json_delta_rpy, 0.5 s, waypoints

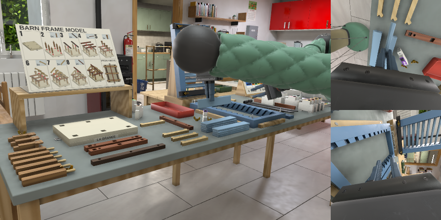R 648 34 142, 91 1 -42, 42 1 91, 24. L 639 346 145, -17 0 -99, 99 1 -17, 7. Base. Camera -177 1186 364, 78 -58 -23, -59 -81 3

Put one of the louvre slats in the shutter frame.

{"right": {"position": {"x": 0.6, "y": -0.2, "z": -0.3}, "rotation": {"roll": -0.1, "pitch": 0.0, "yaw": 0.0}}, "left": {"position": {"x": 115.0, "y": -158.9, "z": -16.1}, "rotation": {"roll": 0.0, "pitch": -22.8, "yaw": 0.0}, "grip": 0.00}, "base": {"forward": -0.1, "left": 0.0, "turn_left": 0.0}}
